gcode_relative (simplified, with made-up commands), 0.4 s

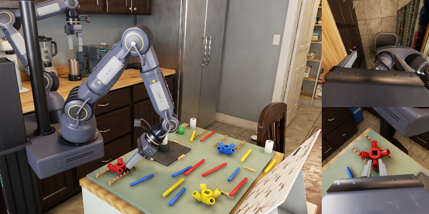R 154 -385 44, -57 35 -74, 53 85 0, 19. L 250 250 407, 0 0 -100, 0 -100 0, 110. Base. Camera -328 -1106 580, 62 71 -33, 76 -65 2

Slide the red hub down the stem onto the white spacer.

T1 G91 G1 X-0.2 Y-0.8 Z9.1 A0.0 B0.0 C0.0 S0.0
